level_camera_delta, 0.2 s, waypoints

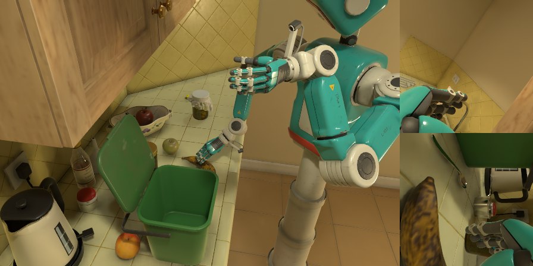R 30 747 889, -43 86 27, -67 -10 -74, 63, tips 10 -8 81, 14 70 82, 2 69 83, -8 70 81, -18 67 69. L 63 216 495, -98 -2 17, 17 5 98, 63, tips 10 8 81, 14 -69 82, 3 -70 83, -8 -70 80, -19 -69 68. Camera 1716, 0 58 81, 100 0 0

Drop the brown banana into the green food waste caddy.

R492540506501499500500i500500500m500500500r500499500l499502499 L500500500500500500500
